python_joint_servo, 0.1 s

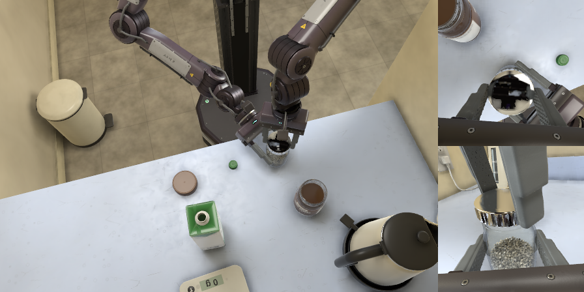R joints 13 33 -56 90 18 -7 -145, 574 -53 51, 86 45 -26, 47 -88 0, 67. L joints 97 -3 -119 66 -57 11 134, 569 -54 119, 16 -8 -98, -49 -87 0, 64. Torso joints 885. Camera 939 -244 1001, -41 3 -91, 24 97 -7
right.servo_j([0.234, 0.571, -0.985, 1.566, 0.311, -0.125, -2.529])
right.gripper.move(0.067)
left.servo_j([1.700, -0.051, -2.086, 1.149, -1.001, 0.199, 2.332])
left.gripper.move(0.064)
torso.move(0.885)

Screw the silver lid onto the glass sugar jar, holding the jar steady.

right.servo_j([0.235, 0.570, -0.984, 1.563, 0.310, -0.122, -2.528])
right.gripper.move(0.060)
left.servo_j([1.697, -0.055, -2.086, 1.144, -1.000, 0.199, 2.331])
left.gripper.move(0.057)
